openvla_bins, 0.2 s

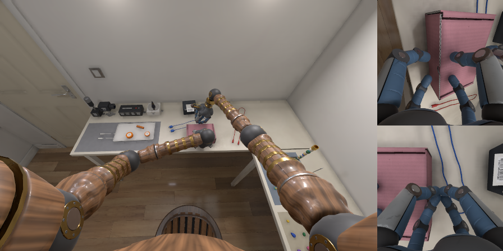R 80 -37 1116, -34 60 73, 62 -43 65, 9, tips 0 -14 177, 10 -1 179, 0 14 177, -10 0 178. L 97 101 1012, -2 15 99, -74 -67 9, 64, tips 0 42 179, 42 0 179, 0 -42 179, -42 0 179. Base. Camera 944, 0 -60 -80

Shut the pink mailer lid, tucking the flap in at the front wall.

130 124 124 128 128 128 6 128 128 128 128 128 128 128 128 128 128 128 128 125 126 124 128 128 128 72 128 123 128 123 128 128 128 133 128 132 131 128 128 128 128
